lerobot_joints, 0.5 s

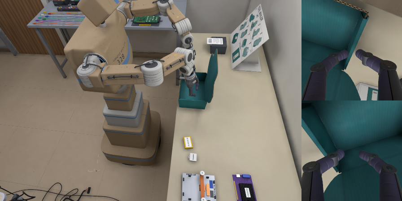R joints 96 4 -102 65 -68 -2 81, 527 -79 898, 28 11 -95, 28 94 19, 27, tips 0 -22 146, 0 21 146. L joints 102 3 -108 71 -71 5 89, 502 103 910, 22 -2 -98, -34 94 -9, 13, tips 0 15 145, 0 -14 146. Torso joints 484. Base. Camera 471 -892 1822, -17 61 -78, 98 16 -9
{"right_j1.pos": 96.5, "right_j2.pos": 3.5, "right_j3.pos": -102.2, "right_j4.pos": 64.9, "right_j5.pos": -68.0, "right_j6.pos": -1.9, "right_j7.pos": 80.6, "right_grip.pos": 21, "right_thumb_x.pos": 0.0, "right_thumb_y.pos": -22.4, "right_thumb_z.pos": 145.6, "right_index_x.pos": 0.0, "right_index_y.pos": 21.0, "right_index_z.pos": 146.2, "left_j1.pos": 102.4, "left_j2.pos": 3.2, "left_j3.pos": -108.4, "left_j4.pos": 70.6, "left_j5.pos": -70.9, "left_j6.pos": 4.7, "left_j7.pos": 88.9, "left_grip.pos": 10, "left_thumb_x.pos": 0.0, "left_thumb_y.pos": 15.4, "left_thumb_z.pos": 145.4, "left_index_x.pos": 0.0, "left_index_y.pos": -13.8, "left_index_z.pos": 145.6, "t1.pos": 484.3, "forward.pos": 0.0, "left.pos": 0.0, "turn_left.pos": 0.0}

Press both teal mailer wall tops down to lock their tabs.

{"right_j1.pos": 100.4, "right_j2.pos": 6.9, "right_j3.pos": -104.6, "right_j4.pos": 71.6, "right_j5.pos": -72.2, "right_j6.pos": 1.2, "right_j7.pos": 124.1, "right_grip.pos": 11, "right_thumb_x.pos": 0.0, "right_thumb_y.pos": -15.2, "right_thumb_z.pos": 146.0, "right_index_x.pos": 0.0, "right_index_y.pos": 13.8, "right_index_z.pos": 146.5, "left_j1.pos": 101.3, "left_j2.pos": 2.7, "left_j3.pos": -106.8, "left_j4.pos": 70.7, "left_j5.pos": -72.0, "left_j6.pos": 1.2, "left_j7.pos": 129.9, "left_grip.pos": 5, "left_thumb_x.pos": 0.0, "left_thumb_y.pos": 11.7, "left_thumb_z.pos": 145.2, "left_index_x.pos": 0.0, "left_index_y.pos": -10.3, "left_index_z.pos": 145.5, "t1.pos": 484.9, "forward.pos": 0.0, "left.pos": 0.0, "turn_left.pos": 0.0}
